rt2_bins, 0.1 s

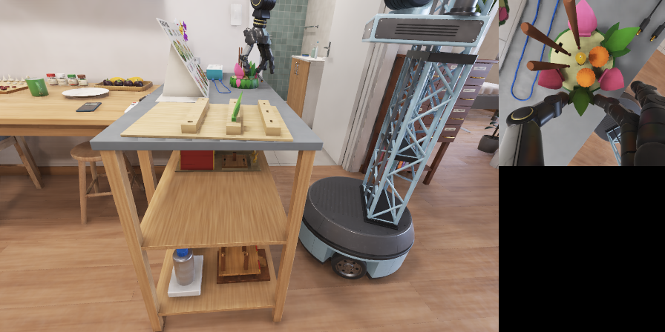R 636 45 944, 12 -8 -99, -58 -81 0, 42, tips 0 -35 175, 30 94 176, 0 30 177, -30 95 177. Base. Camera 262 1193 1072, 27 -83 -48, -94 -33 5

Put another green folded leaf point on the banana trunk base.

0 128 128 128 128 128 128 208 128 128 128 128 128 128 128 128 128 128 128 128 128 128 128
